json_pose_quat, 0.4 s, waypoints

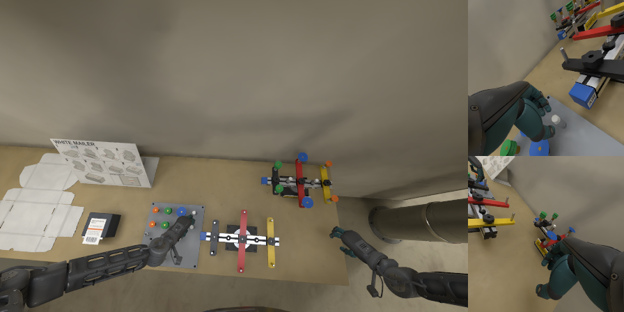R 155 -427 1053, 1 0 -100, 93 38 1, 38, tips 15 20 124, 24 73 126, 6 74 125, -10 40 66. L 248 219 932, 1 2 -100, -87 49 0, 28, tips 15 -25 124, 24 -68 125, 6 -68 126, -10 -40 66. Base. Camera 219 -3 1836, 40 -2 -92, -5 -100 0
{"right": {"position": [0.155, -0.427, 1.053], "rotation": [0.004, 0.559, 0.829, 0.004], "gripper": 0.038, "thumb": [0.015, 0.020, 0.124], "index": [0.024, 0.073, 0.126], "middle": [0.006, 0.074, 0.125], "ring": [-0.010, 0.040, 0.066]}, "left": {"position": [0.248, 0.219, 0.932], "rotation": [0.007, -0.505, 0.863, 0.005], "gripper": 0.028, "thumb": [0.015, -0.025, 0.124], "index": [0.024, -0.068, 0.125], "middle": [0.006, -0.068, 0.126], "ring": [-0.010, -0.040, 0.066]}, "base": [0.000, 0.000, 0.000]}

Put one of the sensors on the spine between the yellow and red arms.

{"right": {"thumb": [0.015, 0.021, 0.124], "index": [0.024, 0.074, 0.126]}, "left": {"position": [0.245, 0.210, 0.900], "rotation": [0.004, -0.506, 0.862, 0.001], "thumb": [0.015, -0.026, 0.125], "index": [0.024, -0.069, 0.126], "ring": [-0.010, -0.040, 0.067]}}
